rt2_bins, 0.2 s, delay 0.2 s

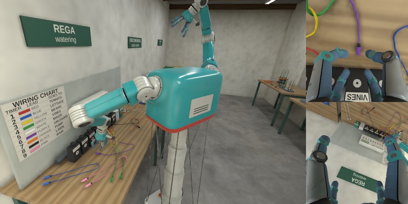R 287 -183 876, 57 28 -77, -26 95 15, 126, tips 0 -73 123, 72 0 123, 0 72 123, -72 0 123. L 364 417 73, 18 16 -97, -98 4 -17, 49, tips 0 31 123, 32 0 123, 0 -31 123, -31 0 123. Base. Camera -562 675 777, 73 -57 -36, -60 -80 5

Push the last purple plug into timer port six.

0 128 128 128 128 128 128 0 128 128 128 128 128 128 128 128 128 128 128 128 128 128 128 128 128 128 156 128 128 128 128 128 128 128 128 128 128 128 128 128 128 128
